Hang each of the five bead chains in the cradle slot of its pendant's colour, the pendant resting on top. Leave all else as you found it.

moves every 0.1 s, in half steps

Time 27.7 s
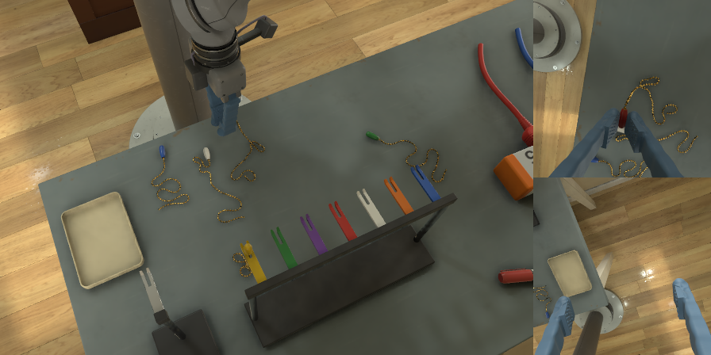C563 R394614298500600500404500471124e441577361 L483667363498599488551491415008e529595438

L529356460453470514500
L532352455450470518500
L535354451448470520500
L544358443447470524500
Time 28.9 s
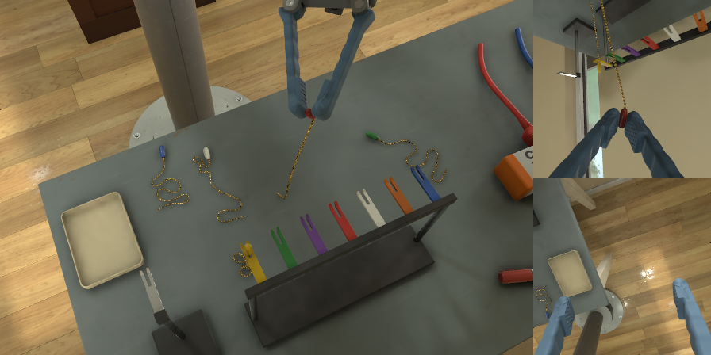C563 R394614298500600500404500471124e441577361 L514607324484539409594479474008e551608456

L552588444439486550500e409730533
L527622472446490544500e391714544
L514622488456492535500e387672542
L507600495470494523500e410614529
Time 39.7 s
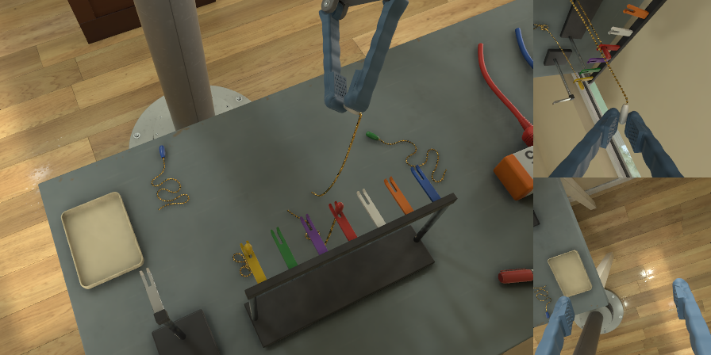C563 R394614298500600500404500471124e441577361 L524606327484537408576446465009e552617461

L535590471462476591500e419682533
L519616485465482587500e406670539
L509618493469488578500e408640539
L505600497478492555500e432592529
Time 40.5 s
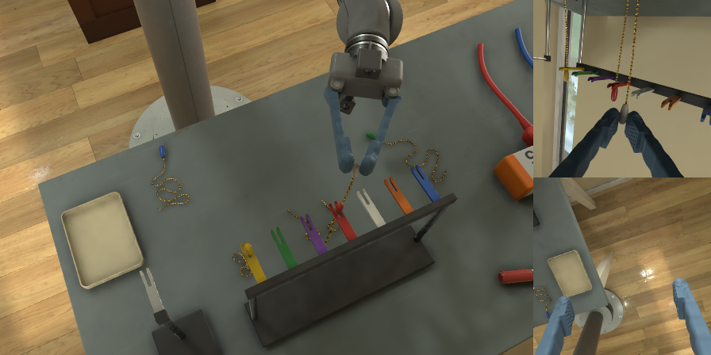C563 R394614298500600500404500471124e441577361 L530632323485500401599500485009e534652469

hold
hold
hold
hold
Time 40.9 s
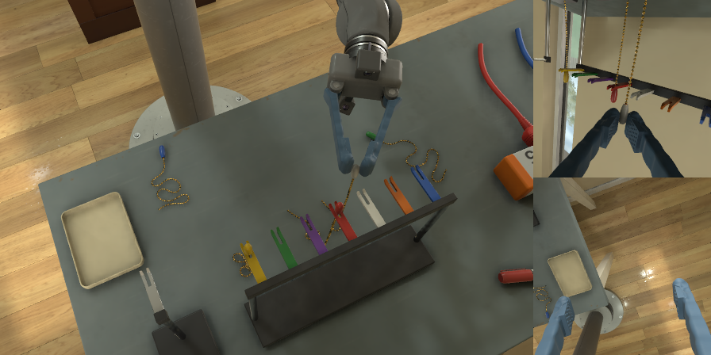C563 R394614298500600500404500471124e441577361 L529633323485500401599500485009e533652469

hold
hold
L500500498
L504502487500502500500
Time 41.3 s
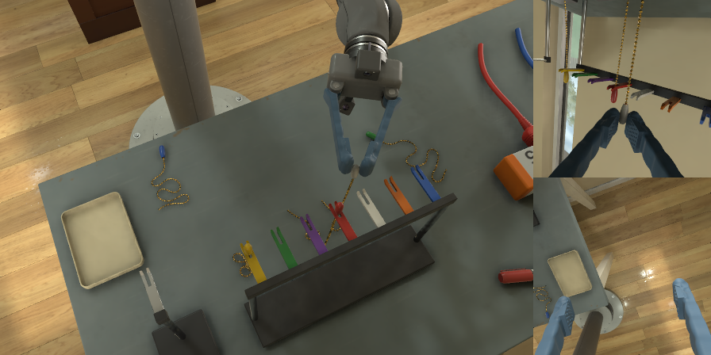C563 R394614298500600500404500471124e441577361 L529633323485500401599500485009e533652469

L511502473
L516502464
L516504464
L513506470
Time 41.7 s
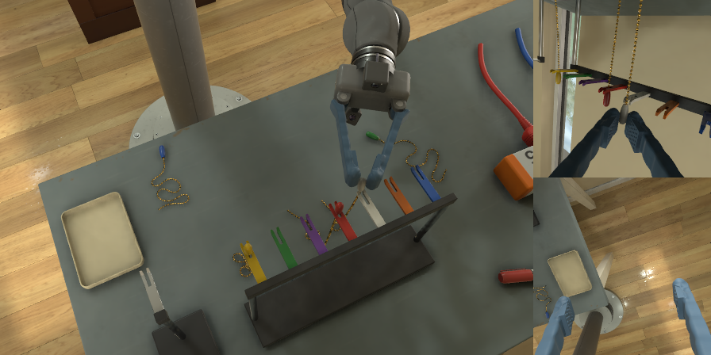C563 R394614298500600500404500471124e441577361 L532633318484500401599500484009e534647464

L512510480
L506508489
hold
hold
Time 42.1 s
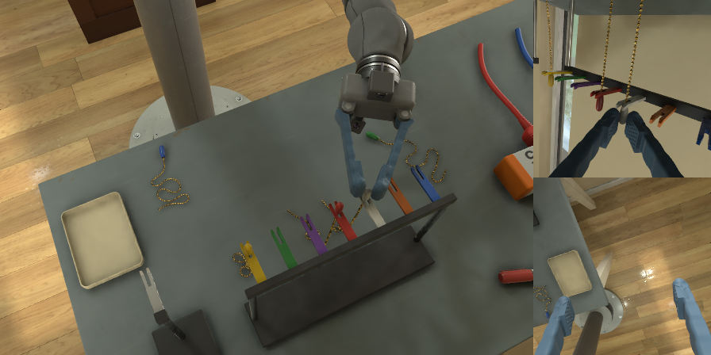C563 R394613298500600500404500471124e441577361 L533634315484500401599500484009e534645462

hold
hold
hold
hold
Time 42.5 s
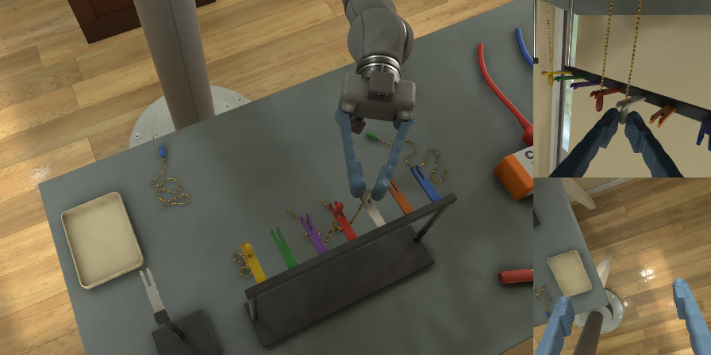C563 R394613298500600500404500471124e441577361 L533634315484500401599500484009e534645462

hold
hold
hold
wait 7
L502504500500500500510
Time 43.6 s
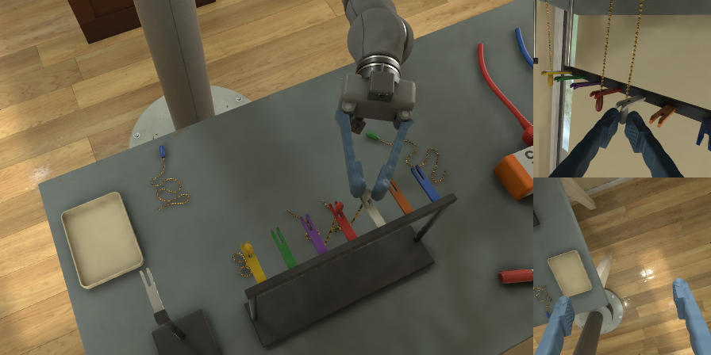C563 R394613298500600500404500471124e441577361 L533634315484500401599500484009e534645462

L502502502
L505498521
L505492541503500496517e536510541
L497474552508502477500e555496546
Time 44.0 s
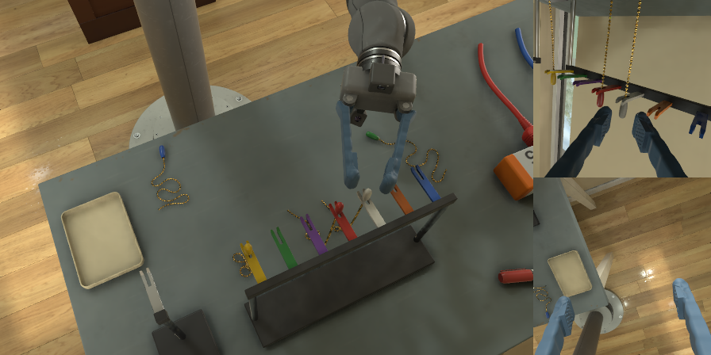C563 R394614298500600500404500471124e441577361 L534633320484501401599498484028e536646465

L485460552514502456500e558482538
L473450550517504436500e564458527
L461458552522508419500e572434516
L446476554528514407500e576410507
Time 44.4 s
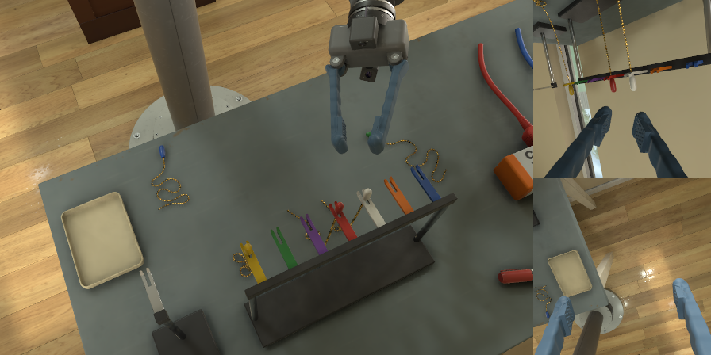C563 R394614298500600500404500471124e441577361 L528625329485519403590462479028e547641471

L427504550531520402500e566396493
L413532548533528400500e548388478
L403558544535536402500e529386462
L398572541536542405500e511386449
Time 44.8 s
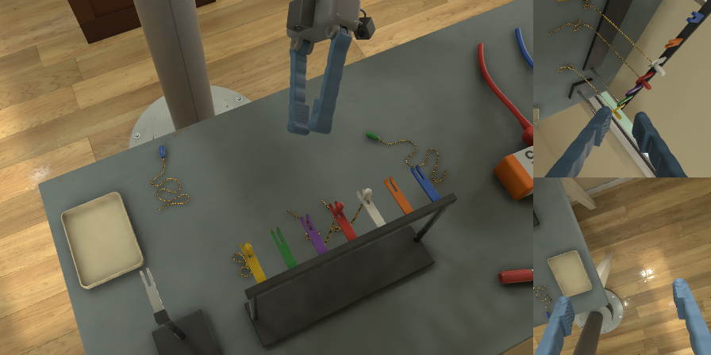C563 R394614298500600500404500471124e441577361 L512631337489546412548425455028e556623468

L394578541538548409500e490386438
L394578541537554411500e472386428
L394576541538560417500e452390423
L393576543542564422500
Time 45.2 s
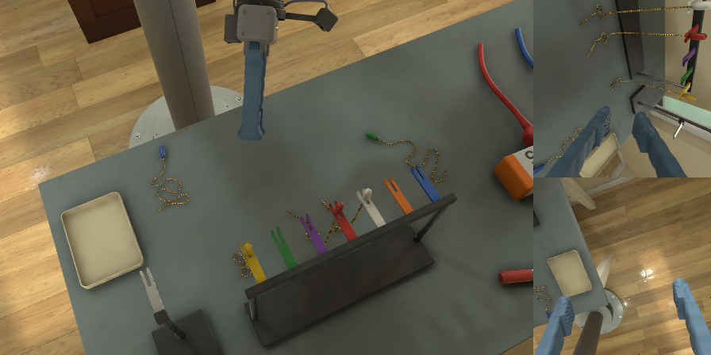C563 R394613298500600500404500471124e441577361 L493645344493569428487428432028e553603456

L395576543543568428500
L395576543544574432500
L395574543545578439500
L394572541544582443500e378466431
